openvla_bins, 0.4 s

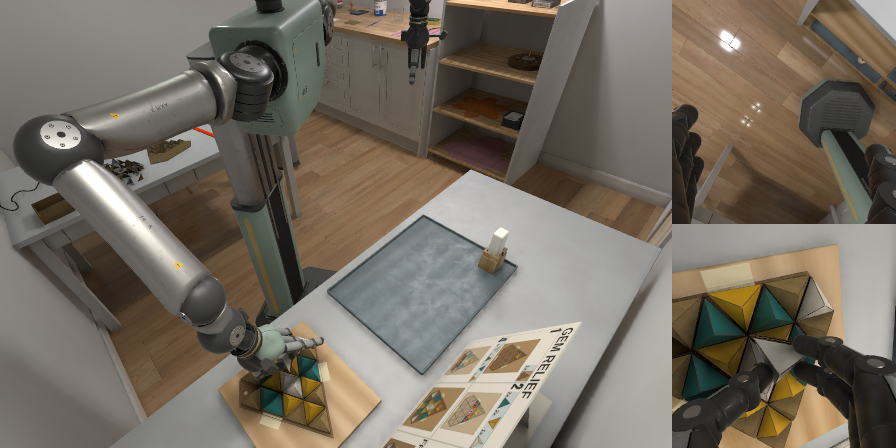R -112 297 756, 33 53 78, 74 -66 13, 15, tips 0 -17 145, 23 16 147, 0 15 147, -23 84 143. L 279 -541 1232, 7 73 68, -26 67 -70, 126, tips 0 76 145, 23 -74 147, 0 -74 147, -23 -74 147. Base. Camera 1653, -7 -73 -68

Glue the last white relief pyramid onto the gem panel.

85 144 114 140 175 162 0 128 128 128 128 128 128 128 128 128 128 128 128 128 128 128 128 128 128 255 128 128 128 128 128 128 128 128 128 128 128 128 128 128 128
